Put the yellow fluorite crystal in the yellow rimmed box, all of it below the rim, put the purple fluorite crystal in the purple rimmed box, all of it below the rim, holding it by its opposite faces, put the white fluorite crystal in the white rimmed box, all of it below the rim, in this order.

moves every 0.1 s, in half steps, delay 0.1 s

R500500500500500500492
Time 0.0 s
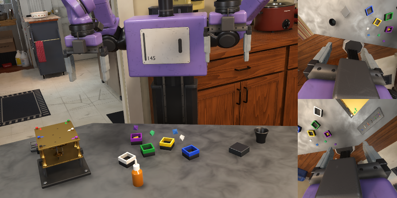C520 R453566467500600500402500519094e451494549 L553557462500600500402500519094e609504524

R502502500494512502500 L526500495
R506506500484530505492 L564500487
R514512499474546509500 L603500480
R524518499468554511492 L627500477e565534521
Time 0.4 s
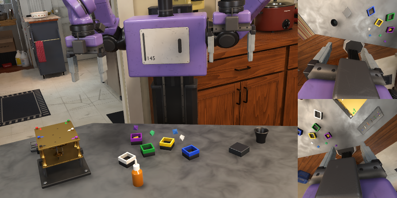C520 R454567466499600496404500526079e452493550 L557558460500600500402500519094e611505524

R536530496467556515500e582484537 L611500481e555532516
R546546494463556520500e589492530 L574500487
R542546494469544517500e557496518
R528534497479528513500e498496506
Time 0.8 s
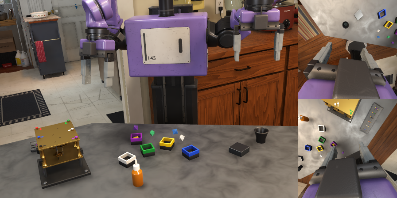C520 R459571466487597481416499554071e463490555 L573557458499600500402499519094e619509527

Re442498494
Re405502486
Re389510483
Re383518479
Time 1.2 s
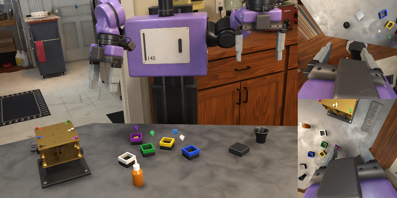C520 R462575466481595476421500561071e460490556 L574557458500600500402500519094e620510527

Re383528475
Re385540471
R506508498496502502492e407542470
R530532495484504511500e473524471
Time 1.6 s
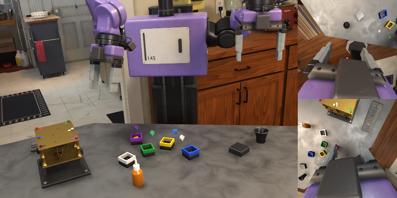C520 R462575466481595476420500561063e438495551 L574557458500600500402500519094e620510527

R556560492473504519493e547506472
R580582489463494526500e599492476
R586590490461478528492e619492481
R578586491461462526500e614494489
